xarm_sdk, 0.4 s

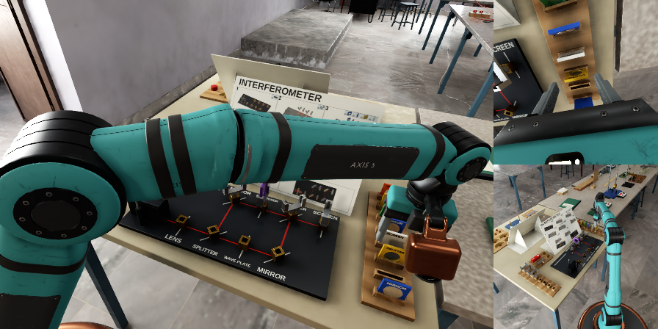R 714 -500 94, 0 0 -100, 29 -96 0, 68. Base. Camera 200 -468 580, 64 47 -61, 61 -79 3
arm.set_servo_cartesian([714.3, -499.7, 94.3, -179.8, -0.2, 16.6])
arm.set_gripper_position(524)
base.move(0.0, 0.0, 0.0)

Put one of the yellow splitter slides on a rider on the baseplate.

arm.set_servo_cartesian([714.7, -499.6, 88.7, -179.9, -0.1, 16.6])
